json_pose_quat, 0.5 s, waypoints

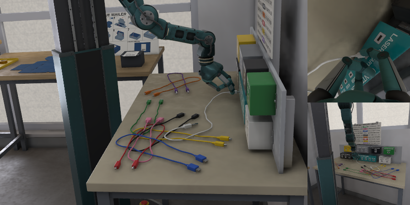R 240 472 40, 41 50 -76, 49 58 65, 21, tips 0 29 105, 12 7 149, -12 7 149. Base. Camera 1424 -545 554, -83 46 -33, 51 86 -7
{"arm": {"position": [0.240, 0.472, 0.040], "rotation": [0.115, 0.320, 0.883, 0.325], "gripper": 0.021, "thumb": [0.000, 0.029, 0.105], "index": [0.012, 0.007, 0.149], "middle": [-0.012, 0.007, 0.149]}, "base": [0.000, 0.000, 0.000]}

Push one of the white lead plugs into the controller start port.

{"arm": {"position": [0.254, 0.489, 0.042], "rotation": [0.114, 0.317, 0.884, 0.325], "gripper": 0.006, "index": [-0.005, -0.003, 0.139], "middle": [0.006, -0.003, 0.138]}, "base": [0.000, 0.000, 0.001]}
